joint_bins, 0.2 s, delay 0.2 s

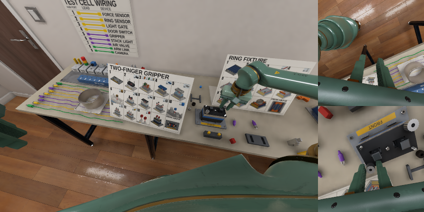R joints 58 84 -68 112 -127 92 -142, 367 -442 100, 1 0 -100, 60 80 0, 23. L joints 92 73 -62 137 160 -137 52, 304 295 296, 0 0 -100, 91 40 0, 25. Torso joints 374. Base. Camera 126 -19 552, 59 -15 -80, -25 -97 0

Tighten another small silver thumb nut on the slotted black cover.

124 127 133 127 127 131 209 28 128 128 128 128 128 128 128 57 128 128 128 128
